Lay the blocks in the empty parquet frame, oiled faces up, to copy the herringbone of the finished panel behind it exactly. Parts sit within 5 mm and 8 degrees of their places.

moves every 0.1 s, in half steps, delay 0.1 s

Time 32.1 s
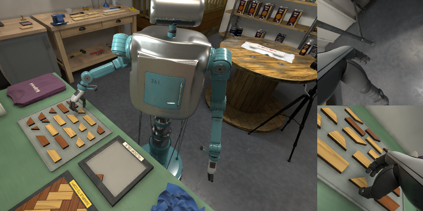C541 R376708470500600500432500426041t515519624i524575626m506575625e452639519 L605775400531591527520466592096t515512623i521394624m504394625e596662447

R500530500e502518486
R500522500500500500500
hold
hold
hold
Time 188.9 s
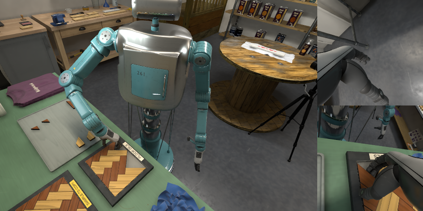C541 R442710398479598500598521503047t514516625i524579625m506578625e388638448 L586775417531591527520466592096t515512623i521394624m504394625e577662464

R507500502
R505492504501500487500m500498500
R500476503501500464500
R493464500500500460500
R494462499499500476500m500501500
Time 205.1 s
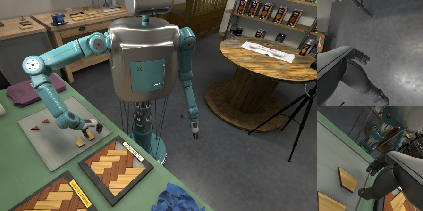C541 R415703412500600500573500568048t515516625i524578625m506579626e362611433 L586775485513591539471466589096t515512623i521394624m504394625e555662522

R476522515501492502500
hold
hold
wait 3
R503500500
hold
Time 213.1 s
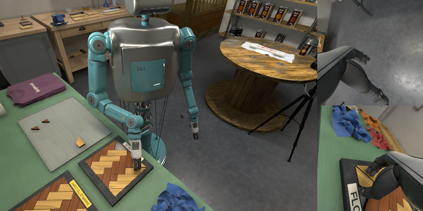C541 R483709372500600492506492401041t514521624i524576625m507577626e421662443 L586775485513591539471466589096t515512623i521394624m504394625e555662521

R553498471484500499500t501494501e533490464
R560498463483500497500t503495501e539490462
R530502470490500497500t506496501e521492477
R500504483t505499501
R491506492t505502501
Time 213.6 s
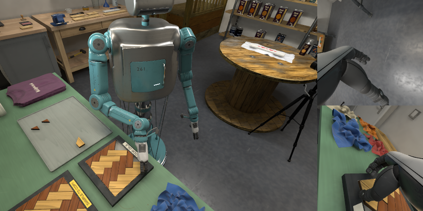C541 R491708366501599484506484402048t513513624i524576625m507576625e426660436 L586775485513591539471466589096t515512623i521394624m504394625e555662522

R498504497t504504500
R504502502t502506500
R504496502508500501500t502507500
R502486499527502503500t500505500
R502482496531500502500t499502500m500501500
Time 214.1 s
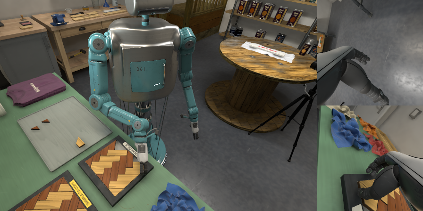C541 R491708365501599486506486401045t517517624i524576625m507576625e426660436 L586775485513591539471466589096t515512623i521394624m504394625e555662521

Rt498500500
Rt498499500
R500498500
Rt499499500
R491494502500494500500t499497500i500502500m500501500
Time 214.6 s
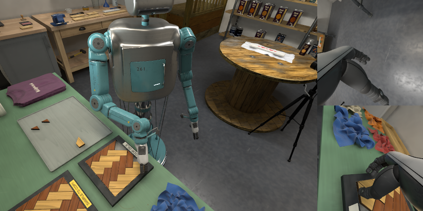C541 R491706366500600500506500400043t516518624i524576625m507577626e429658432 L586775485513591539471466589096t515512623i521394624m504394625e555662521

R474484509500482500500
R447480522500464500500t500498500
R419480532500444500500
R398486540501428502500
R386494547503418500500e326424496
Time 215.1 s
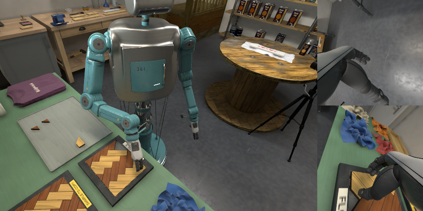C541 R481702369500600499531500405047t515516624i524578625m507578626e412657433 L586775485513591539471466589096t515512623i521394624m504394625e555662521

R382500549502416499500e334396490
R383500551502416499500e359378487
R390500546503422500500e393378486
R400498539502430499500
R408500533502438499500
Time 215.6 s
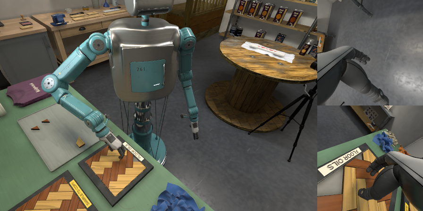C541 R451701382499600500587501451047t515515624i524578625m507578626e373631431 L586775485513591539471466589096t515512623i521394624m504394625e555662522

R406500531503438500500
R406500534503436500500
R406500537502432499500
R396500541502426499500
R386502544502420499500
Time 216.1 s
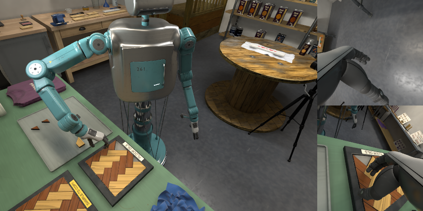C541 R429701391499600500600501502047t515515624i524578625m507578626e364616432 L586775485513591539471466589096t515512623i521394624m504394625e555662522

R387510546502420499500
R396518541501426502500
R419528532501442502500
R447532522501460502500
R472524513501480502500
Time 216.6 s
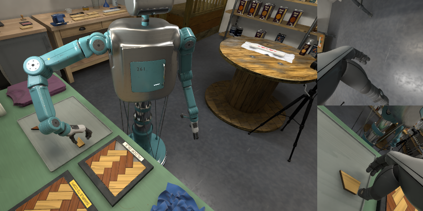C541 R400704402501600499574500567047t515515624i524578625m507578626e362613434 L586775485513591539471466589096t515512623i521394624m504394625e555662522

hold
hold
hold
R499516498
R498532497
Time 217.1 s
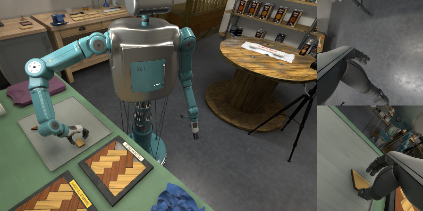C541 R397707404500600500568500573047t515515624i524578625m507578626e363615433 L586775485513591539471466589096t515512623i521394624m504394625e555662522

R499532498
R500522500
R500510500
hold
hold
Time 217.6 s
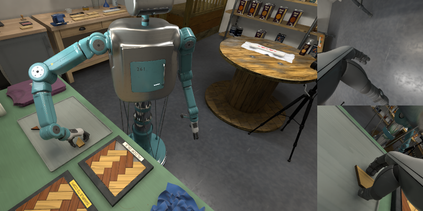C541 R397714404500600500568500573047t515515624i524578625m507578626e365620433 L586775485513591539471466589096t515512623i521394624m504394625e555662522

R500500500
hold
Rt500506500i500495500m500495500
hold
Ri500495500m500495500
Rt500504500i500495500m500494500
Rt500504500i500495500m500495500
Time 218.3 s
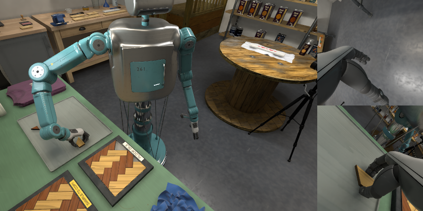C541 R397714404500600500568500573037t515521625i524572625m507573626e365620433 L586775485513591539471466589096t515512623i521394624m504394625e555662522

Rt500504500i500495500m500494500
Rt500501500i500499500m500499500
Rt500506499i500499500m500498499
R500492500i500499499
R500476500t500508498i500497499m500496498
R506462498500506500500t500507499
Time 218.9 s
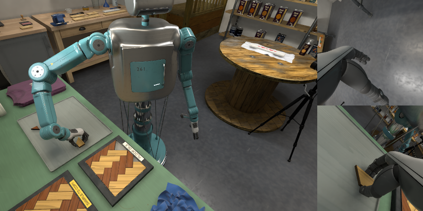C541 R397713404500600500568500573032t515522625i524570626m507570626e365619433 L586775485513591539471466589096t515512623i521394624m504394625e555662522

R516456498500518500500
R532458496500536500500i499496500
R548464494500556500500
R561476492500572500500
R568490492502580499500
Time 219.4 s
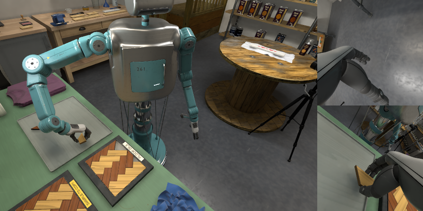C541 R403703403499600500584501554032t515522625i524569626m507569625e360610435 L586775485513591539471466589096t515512623i521394624m504394625e555662522

R570498494500580497500
R562502494499576498500
R555502494498568501500
R546500496499554498500
R538498494499542498500
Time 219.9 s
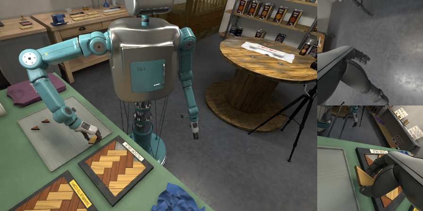C541 R419702401498600501599502488032t515522625i523569626m507569625e358605437 L586775485513591539471466589096t515512623i521394624m504394625e555662522

R530500498499536498500
R532500499499534498500
R532500499502532499500
R538500497500540500500
R545500494500554500500e509574546
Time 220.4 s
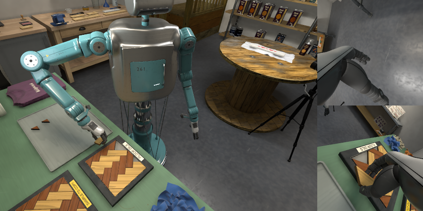C541 R428702400499600501590501456032t515522625i523569626m507569625e359608438 L586775485513591539471466589096t515512623i521394624m504394625e555662522

R550500491497564500500
R557500490498572501500
R565500490498580501500t502507499i500497499m499497500
R566506489498582501500
R563512491498576501500
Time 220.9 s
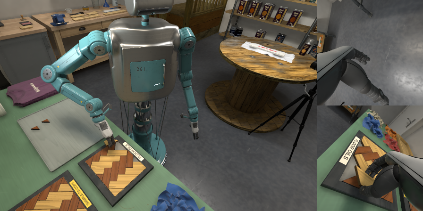C541 R443702399500600501550501413032t515522625i524569626m507569625e368636454 L586775485513591539471466589096t515512623i521394624m504394625e555662522

R551518495498560501500
R536522498500540500500
R522516499500520500500
hold
Rt499507498
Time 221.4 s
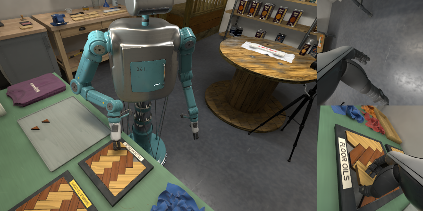C541 R454706397500600500505500400032t516522625i524569625m506569626e392657464 L586775485513591539471466589096t515512623i521394624m504394625e555662522

hold
R501502502
R503510500500496500500
R503516500499494498500e492496493
R503516500
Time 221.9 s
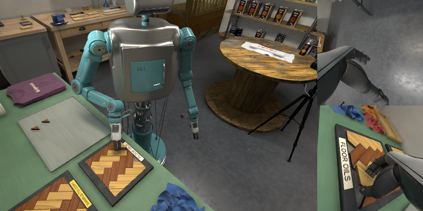C541 R454707397500600500505500400032t515523624i524569625m506569626e392657464 L586775485513591539471466589096t515512623i521394624m504394625e555662522

R502512499
R500506500497500500500
R497504500496500501500
R498504501493500500500
R498504501490500500500
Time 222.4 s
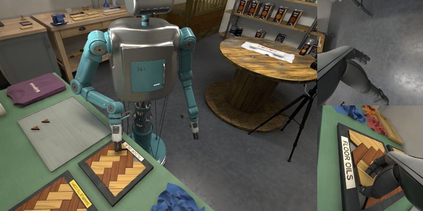C541 R455709397501600498507498400031t515522624i524569625m506569626e391657464 L586775485513591539471466589096t515512623i521394624m504394625e555662522

R500504503
R498504501497500500500
hold
hold
Rt501505500
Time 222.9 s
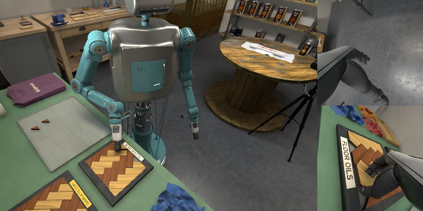C541 R454709397501600492507492401032t515522624i524569625m506569625e391657466 L586775485513591539471466589096t515512623i521394624m504394625e555662522

Rt500502500i500499500m500499500
Rt500499500i500501500m500501500
Ri500502500
Rt500499500i500502500m500503500
R500502500t500498500i500503500m500503500
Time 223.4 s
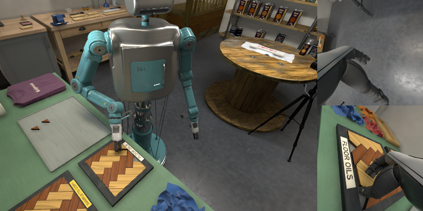C541 R454710397501600493507492401034t515520624i524570625m506569625e391657466 L586775485513591539471466589096t515512623i521394624m504394625e555662522

Rt500495500i500507500m500508501
Rt500496500i500508500m500508500
Rt500496500m500508500
Ri500501500
R504502499t501496500i500499500m500501500
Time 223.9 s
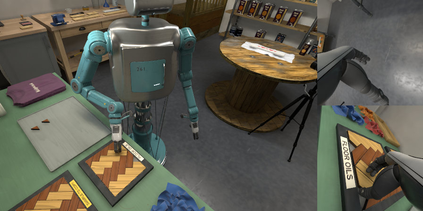C541 R454710397501600493507493401044t515518624i524578625m506578625e391657466 L586775485513591539471466589096t515512623i521394624m504394625e555662522

R532500486490500500500m500498500
R564498473480500500500t501496500m500497500
R553498471483500497500t504496500
R519502479t510498501
R502504486t516503502
